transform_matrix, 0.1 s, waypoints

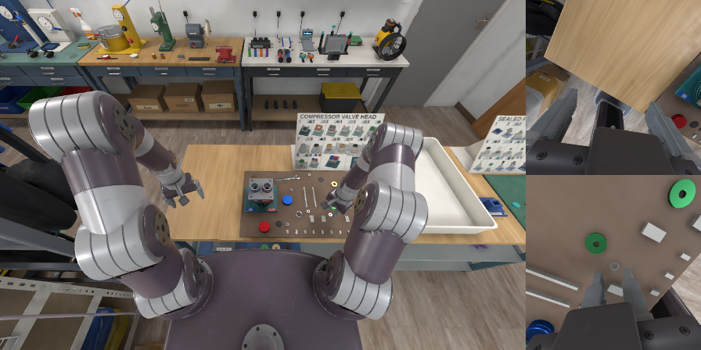R 377 -313 54, -1 1 -100, -80 -60 0, 26. L 352 281 215, 1 0 -100, 37 -93 0, 94. Base. Head 0 55. Camera 15 -1 855, 57 0 -82, 0 -100 0
right matrix: 0.603 -0.798 -0.008 0.377 -0.798 -0.603 0.012 -0.313 -0.014 -0.001 -1.000 0.054; gripper: 0.026
left matrix: 0.928 0.373 0.011 0.352 0.373 -0.928 0.004 0.281 0.012 0.001 -1.000 0.215; gripper: 0.094
base: 0.000 0.000 0.000
head: 0.002 0.960

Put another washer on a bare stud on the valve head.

right matrix: 0.600 -0.800 -0.007 0.377 -0.800 -0.600 0.005 -0.317 -0.008 0.003 -1.000 0.053
left matrix: 0.928 0.373 0.011 0.352 0.373 -0.928 0.003 0.281 0.011 0.001 -1.000 0.215
base: 0.001 0.001 -0.001
head: 0.000 0.960
